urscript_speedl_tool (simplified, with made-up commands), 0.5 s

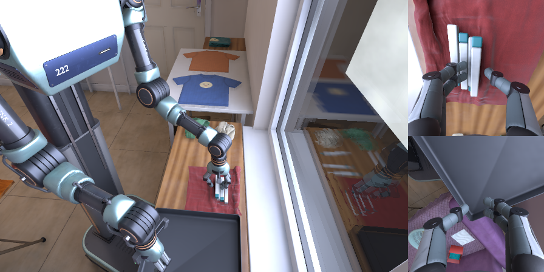R -143 729 267, 0 100 0, 88 0 -48, 26, tips 0 -22 145, 12 21 147, -12 21 147. L 64 812 608, 0 100 0, -100 0 6, 30, tips 0 24 146, 12 -23 147, -12 -23 147. Base. Camera 846, 1 66 75, 100 -1 0

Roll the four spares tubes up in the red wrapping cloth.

right: speedl(in_tool([0.000, 0.000, 0.000, 0.00, 0.00, 0.00]), a=5)
right: rq_move(202)
right: set_thumb([0.000, 0.000, 0.000])
right: set_index([0.000, 0.000, 0.000])
right: set_middle([0.000, 0.000, 0.000])
left: speedl(in_tool([0.001, 0.001, 0.000, 0.00, 0.00, 0.00]), a=5)
left: rq_move(231)
left: set_thumb([0.000, -0.019, 0.001])
left: set_index([0.000, 0.021, 0.001])
left: set_middle([0.000, 0.022, 0.002])
set_base([0.000, 0.000, 0.000])
